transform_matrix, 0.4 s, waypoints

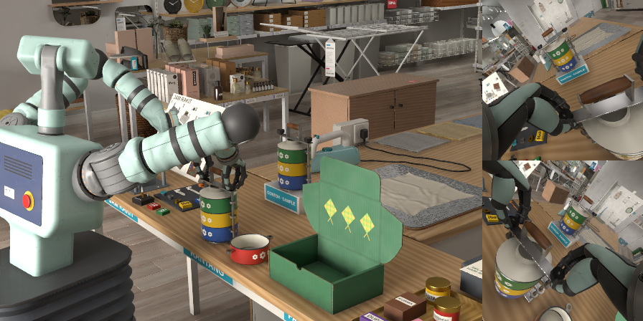R 503 -174 185, -2 20 -98, 100 8 0, 19, tips 12 25 104, 18 57 105, 3 55 104. L 530 -33 184, 4 -20 -98, -99 -15 0, 19, tips 14 -23 104, 18 -53 105, 3 -55 105. Base. Camera -775 -1477 812, 68 67 -29, 69 -72 -4
right matrix: -0.080 0.997 -0.017 0.503 0.975 0.082 0.204 -0.174 0.205 -0.001 -0.979 0.185; gripper: 0.019; thumb: 0.012 0.025 0.104; index: 0.018 0.057 0.105; middle: 0.003 0.055 0.104
left matrix: 0.151 -0.988 0.035 0.530 -0.967 -0.155 -0.201 -0.033 0.204 -0.004 -0.979 0.184; gripper: 0.019; thumb: 0.014 -0.023 0.104; index: 0.018 -0.053 0.105; middle: 0.003 -0.055 0.105
base: 0.000 0.000 0.000

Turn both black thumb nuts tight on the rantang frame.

right matrix: 0.468 0.878 0.102 0.504 0.860 -0.479 0.179 -0.175 0.206 0.004 -0.979 0.185; gripper: 0.003; thumb: 0.013 0.033 0.103; index: 0.017 0.052 0.104; middle: 0.003 0.053 0.104
left matrix: -0.409 -0.909 -0.084 0.529 -0.890 0.418 -0.182 -0.032 0.201 0.000 -0.980 0.184; gripper: 0.004; thumb: 0.013 -0.033 0.101; index: 0.018 -0.045 0.103; middle: 0.003 -0.052 0.104
